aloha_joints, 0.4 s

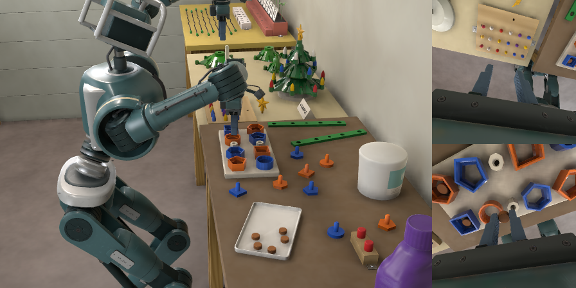R joints 118 10 -105 100 -64 77 -86, 377 24 84, 0 -1 -100, -18 -98 1, 20. L joints -9 125 27 84 124 -107 10, 379 443 282, -1 0 -100, 0 -100 0, 40. Torso joints 260. Base. Camera 181 -1631 862, 7 89 -45, 100 -9 -1
[-0.160, 2.186, 0.467, 1.464, 2.170, -1.861, 0.180, 0.37, 2.057, 0.175, -1.839, 1.752, -1.120, 1.339, -1.502, 0.18, 0.260, 0.000, 0.000, 0.000]

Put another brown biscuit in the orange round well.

[-0.160, 2.186, 0.467, 1.463, 2.171, -1.862, 0.180, 0.37, 2.007, 0.073, -1.861, 1.691, -1.156, 1.289, -1.466, 0.18, 0.259, 0.000, 0.000, 0.000]
